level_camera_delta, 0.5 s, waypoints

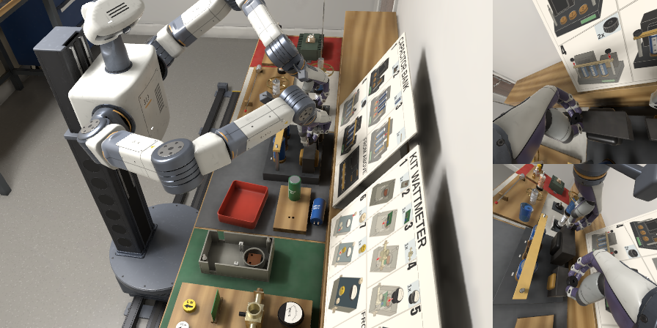R 124 838 954, 0 100 -1, 56 1 83, 16, tips 15 31 124, 24 61 125, 6 61 126, -10 43 56, -22 42 51. L 158 829 1120, 0 100 0, -94 0 -35, 16, tips 14 -30 124, 24 -60 125, 6 -61 125, -10 -43 56, -22 -42 51. Base. Camera 986, -5 69 72, 100 7 0

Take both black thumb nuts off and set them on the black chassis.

R502533500500504500485t500518494i499491497m500492497r500500500l501500500 L505513498499513500485t501490497i499503499m500507497r500501500l500500500
